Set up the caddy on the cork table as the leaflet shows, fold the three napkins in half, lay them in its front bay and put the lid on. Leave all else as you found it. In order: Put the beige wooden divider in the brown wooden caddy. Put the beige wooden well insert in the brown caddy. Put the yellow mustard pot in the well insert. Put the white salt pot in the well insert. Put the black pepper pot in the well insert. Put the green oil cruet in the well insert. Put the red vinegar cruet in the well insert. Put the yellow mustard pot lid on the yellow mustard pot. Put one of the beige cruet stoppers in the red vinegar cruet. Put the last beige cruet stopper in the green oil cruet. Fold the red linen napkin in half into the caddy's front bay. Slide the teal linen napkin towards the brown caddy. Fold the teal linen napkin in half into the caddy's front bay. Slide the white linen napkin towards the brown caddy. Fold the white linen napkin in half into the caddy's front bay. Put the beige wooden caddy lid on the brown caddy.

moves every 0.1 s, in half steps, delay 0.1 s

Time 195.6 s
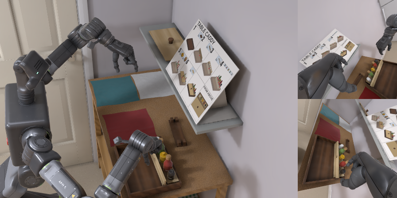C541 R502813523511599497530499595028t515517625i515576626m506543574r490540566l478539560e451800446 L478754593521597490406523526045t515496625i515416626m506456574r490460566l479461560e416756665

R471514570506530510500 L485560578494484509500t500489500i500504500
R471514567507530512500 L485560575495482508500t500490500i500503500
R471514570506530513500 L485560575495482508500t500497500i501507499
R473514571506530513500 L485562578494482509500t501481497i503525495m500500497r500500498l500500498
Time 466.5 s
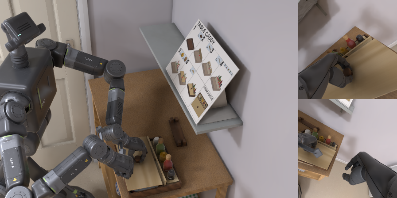C541 R476808493494600508599505510002t515534624i516560625m507544574r490540566l479539560e395782441 L491851549504600500404504472015t514470624i524442625m506440625r490457556l478458551e462774615

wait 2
L498496501
hold
Lt502487496
hold
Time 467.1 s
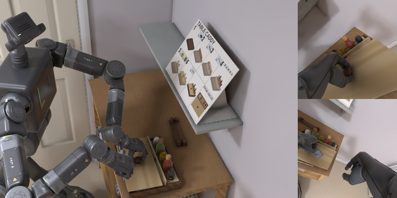C541 R476808493494600508599505510002t515534624i516560625m507544574r490540566l479539560e395782442 L491851549504600500404504472015t514470624i524442625m506440625r490457556l478458551e462774615

hold
hold
L499496503500498500500
L502498503
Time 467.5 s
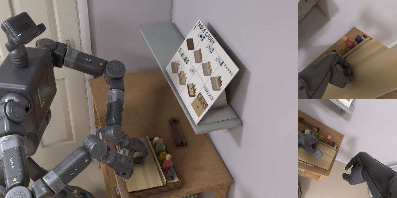C541 R476808493494600508599505510002t515534624i516560625m507544574r490540566l479539560e395782441 L491851548504600500404504472015t514470624i524442625m506440625r490457556l478458551e462774615

hold
L502498503500498500500
L501498502
L504498502501496502500
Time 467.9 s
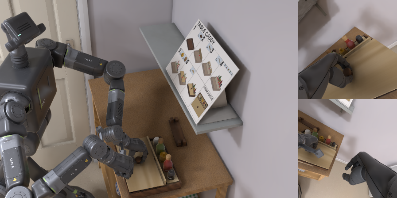C541 R476808493494600508599505510002t515534624i516560625m507544574r490540566l479539560e395782441 L492852549504600500404504471015t514470624i524442625m506440625r490457556l478458551e462774615

hold
L501498502
L501500502
hold
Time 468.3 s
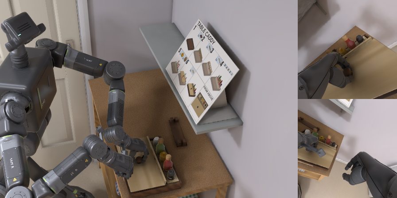C541 R476808493494600508599505510002t515534624i516560625m507544574r490540566l479539560e395782441 L493852549503600501405503469015t514470624i524442625m506440625r490457556l478458551e461774614

L499502503
L498502501
L498504501
L498502501
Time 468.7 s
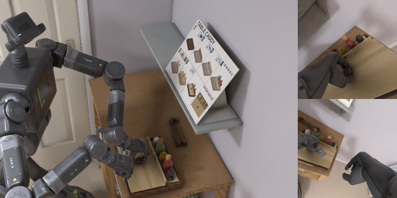C541 R476808493494600508599505510002t515534624i516560625m507544574r490540566l479539560e395782441 L493853549503600501405503469015t514470624i524442625m506440625r490457556l478458551e461775614

L498504504
L498502504t503487497i498509497
L498502504
L499502503
